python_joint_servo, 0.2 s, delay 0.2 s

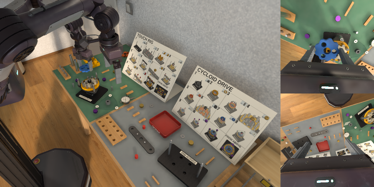R joints -31 146 46 95 -83 45 135, 485 -243 399, 0 0 -100, 0 100 0, 110. L joints 109 43 -116 111 -73 8 9, 448 185 163, 0 0 -100, 56 -83 0, 74. Torso joints 782. Base. Camera 300 -854 869, 33 65 -68, 89 -45 0
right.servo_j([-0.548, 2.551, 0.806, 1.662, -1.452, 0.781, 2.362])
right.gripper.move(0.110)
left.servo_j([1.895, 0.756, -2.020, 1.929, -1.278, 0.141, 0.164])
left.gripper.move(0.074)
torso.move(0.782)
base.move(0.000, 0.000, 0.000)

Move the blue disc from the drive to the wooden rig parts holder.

right.servo_j([-0.549, 2.553, 0.805, 1.659, -1.452, 0.782, 2.360])
left.servo_j([1.871, 0.924, -2.145, 1.854, -1.203, 0.079, -0.085])
left.gripper.move(0.065)
